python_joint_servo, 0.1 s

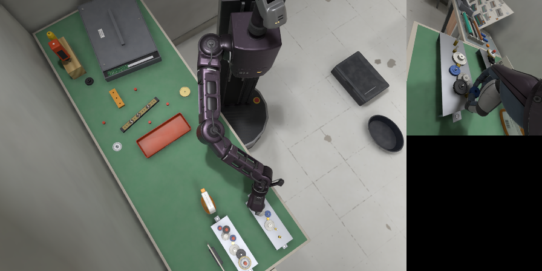R joints 84 9 -105 65 52 -63 84, 637 -1 915, 0 0 -100, 98 -21 0, 8, tips 15 24 91, 15 53 92, 5 37 57, -8 35 51, -18 34 46. Torso joints 703. Base. Camera 665 -222 2234, -25 1 -97, 6 100 0
arm.servo_j([1.459, 0.156, -1.841, 1.127, 0.915, -1.105, 1.460])
arm.gripper.move(0.008)
arm.move_thumb(0.015, 0.024, 0.091)
arm.move_index(0.015, 0.053, 0.092)
arm.move_middle(0.005, 0.037, 0.057)
arm.move_ring(-0.008, 0.035, 0.051)
arm.move_little(-0.018, 0.034, 0.046)
torso.move(0.703)
base.move(0.000, 0.000, 0.000)

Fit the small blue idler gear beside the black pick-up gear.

arm.servo_j([1.444, 0.150, -1.843, 1.113, 0.904, -1.094, 1.463])
arm.gripper.move(0.004)
arm.move_thumb(0.015, 0.026, 0.090)
arm.move_index(0.016, 0.049, 0.090)
